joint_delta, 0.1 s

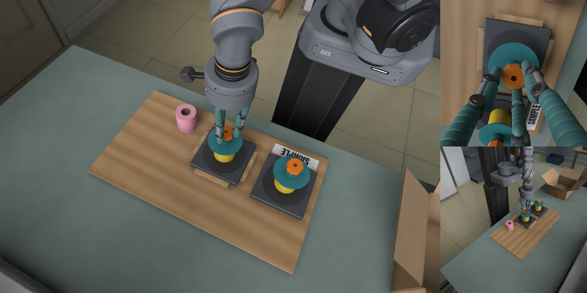R joints -25 72 29 121 -9 34 162, 416 -166 135, 0 0 -100, -62 -79 0, 35. Torso joints 743. Camera 774 -25 687, -48 -21 -85, -44 90 3

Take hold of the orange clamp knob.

R497504497505503491500515
